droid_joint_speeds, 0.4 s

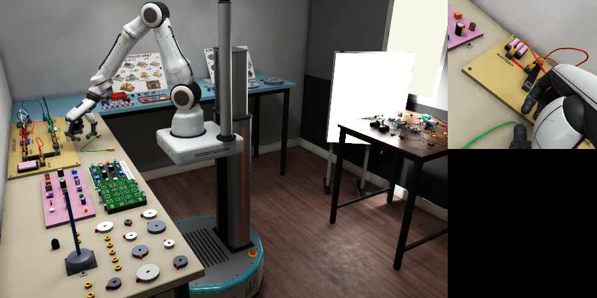R joints 40 13 127 -106 -35 88, 501 -220 905, -1 3 -100, 99 11 0, 10, tips 24 45 155, 25 89 156, 8 62 105, -14 58 91, -30 55 84. Torso joints 529. Base. Camera 621 1492 1516, -41 -82 -39, -89 45 -2

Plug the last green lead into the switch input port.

[0.09, 0.17, -0.32, -0.34, -0.80, 0.28, 0.93, 0.000, 0.000, 0.000, 0.000, 0.000, 0.000, 0.000, 0.000, 0.000, 0.000, -0.004, 0.006, 0.000, 0.000, 0.000, 0.000, 0.000, 0.000, 0.000]
